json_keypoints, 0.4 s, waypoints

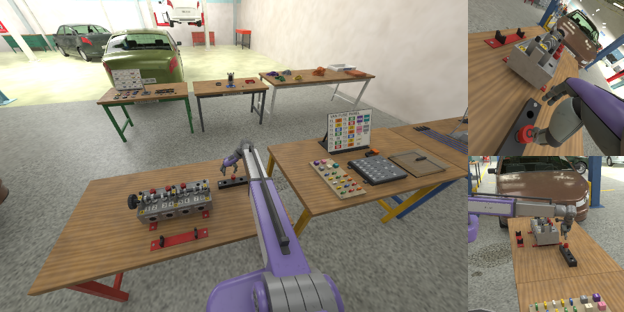R 721 9 138, 0 1 -100, 2 100 1, 55, tips 15 12 122, 24 82 123, 6 82 123, -9 32 79, -18 32 70. Base. Camera 38 150 905, 72 -18 -67, -25 -97 0
{"arm": {"points": [720.6, 8.5, 257.8, 720.0, -27.8, 137.5, 721.7, 46.7, 138.1], "thumb": [14.8, 12.4, 122.2], "index": [24.1, 82.1, 123.2], "middle": [6.3, 81.8, 123.0], "ring": [-8.9, 31.7, 78.6], "little": [-18.1, 32.2, 70.1]}, "base": [0.0, 0.0, 0.000]}

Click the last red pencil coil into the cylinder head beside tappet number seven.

{"arm": {"points": [723.8, -21.8, 238.6, 723.3, -58.6, 118.5, 724.0, 15.7, 118.7], "thumb": [14.9, 12.6, 122.3], "index": [24.2, 81.4, 123.2], "middle": [6.7, 81.6, 122.9], "ring": [-8.8, 31.5, 78.0], "little": [-17.8, 32.1, 70.0]}}
